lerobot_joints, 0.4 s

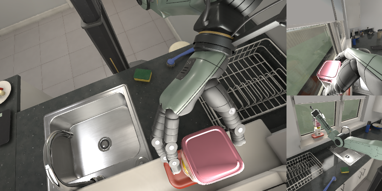R joints 72 72 50 -44 -80 106, 210 -881 505, 13 -76 -63, -99 -17 1, 100, tips 20 -4 149, 27 116 150, 6 116 150, -16 116 145. Torso joints 768. Camera 149 -901 813, -8 43 -90, 97 -16 -17
{"j1.pos": 71.9, "j2.pos": 72.0, "j3.pos": 50.5, "j4.pos": -44.4, "j5.pos": -79.9, "j6.pos": 106.4, "grip.pos": 87, "thumb_x.pos": 19.9, "thumb_y.pos": -3.6, "thumb_z.pos": 148.7, "index_x.pos": 27.3, "index_y.pos": 115.7, "index_z.pos": 150.4, "middle_x.pos": 5.6, "middle_y.pos": 115.7, "middle_z.pos": 150.4, "ring_x.pos": -16.4, "ring_y.pos": 116.1, "ring_z.pos": 145.1, "t1.pos": 768.0}

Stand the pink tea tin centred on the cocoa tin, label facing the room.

{"j1.pos": 71.2, "j2.pos": 66.8, "j3.pos": 69.3, "j4.pos": -44.1, "j5.pos": -90.1, "j6.pos": 97.1, "grip.pos": 98, "thumb_x.pos": 19.8, "thumb_y.pos": -11.4, "thumb_z.pos": 148.7, "index_x.pos": 27.3, "index_y.pos": 122.8, "index_z.pos": 150.3, "middle_x.pos": 5.6, "middle_y.pos": 124.1, "middle_z.pos": 150.2, "ring_x.pos": -16.5, "ring_y.pos": 124.7, "ring_z.pos": 145.1, "t1.pos": 768.0}
